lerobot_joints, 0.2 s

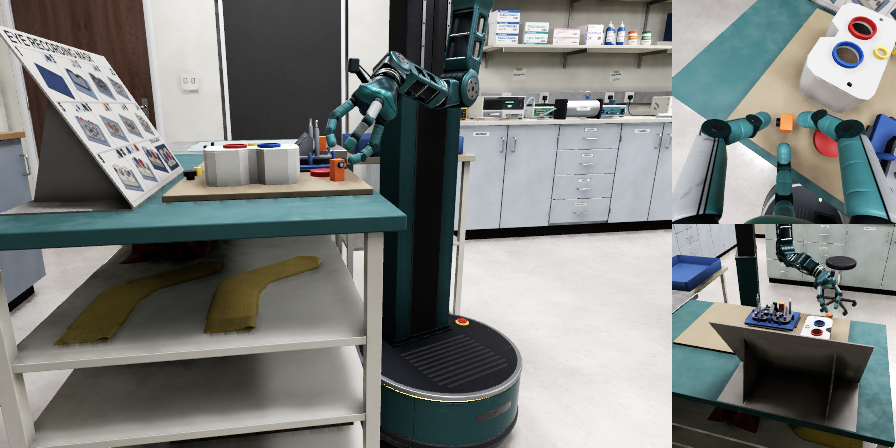R joints 76 4 101 42 -50 95, 250 -476 937, 11 -67 -74, -94 18 -29, 40, tips 0 -27 152, 24 14 152, -27 16 153. Torso joints 755. Base. Camera 1011 -905 1014, -85 45 -26, 47 88 -1
{"j1.pos": 75.7, "j2.pos": 3.9, "j3.pos": 101.4, "j4.pos": 42.0, "j5.pos": -49.6, "j6.pos": 94.8, "grip.pos": 27, "thumb_x.pos": 0.0, "thumb_y.pos": -27.0, "thumb_z.pos": 152.5, "index_x.pos": 23.5, "index_y.pos": 13.6, "index_z.pos": 152.2, "middle_x.pos": -27.2, "middle_y.pos": 15.7, "middle_z.pos": 153.0, "t1.pos": 755.1, "forward.pos": 0.0, "left.pos": 0.0, "turn_left.pos": 0.0}

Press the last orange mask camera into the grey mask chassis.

{"j1.pos": 77.4, "j2.pos": 14.7, "j3.pos": 97.5, "j4.pos": 38.3, "j5.pos": -73.4, "j6.pos": 99.0, "grip.pos": 26, "thumb_x.pos": 0.0, "thumb_y.pos": -27.1, "thumb_z.pos": 152.5, "index_x.pos": 23.5, "index_y.pos": 13.8, "index_z.pos": 152.1, "middle_x.pos": -24.3, "middle_y.pos": 13.7, "middle_z.pos": 152.3, "t1.pos": 755.1, "forward.pos": 0.1, "left.pos": 0.0, "turn_left.pos": 0.0}
